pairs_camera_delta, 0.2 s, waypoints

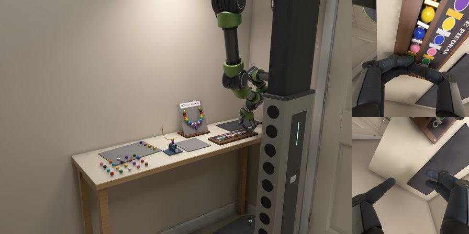R 546 -53 2064, 0 93 36, -98 -8 20, 60, tips 0 -39 137, 12 38 139, -12 38 139. L 446 90 1989, 14 93 34, -71 -14 69, 0, tips 0 4 125, 12 -6 127, -12 -5 130. Base. Camera 1487, -1 -96 -29

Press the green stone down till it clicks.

R: position x=+1 y=+0 z=+1 rotation rx=-0.1 ry=+0.0 rz=+0.0 grip=-1 thumb thumb_x=+0 thumb_y=+0 thumb_z=+0 index index_x=+0 index_y=+0 index_z=+0 middle middle_x=+0 middle_y=+0 middle_z=+0 | L: position x=-1 y=-1 z=-3 rotation rx=-0.1 ry=+0.0 rz=-0.1 thumb thumb_x=+0 thumb_y=+1 thumb_z=+3 index index_x=+0 index_y=+2 index_z=+3 middle middle_x=+0 middle_y=+0 middle_z=+0 | base forward=+0 left=+0 turn_left=+0.0
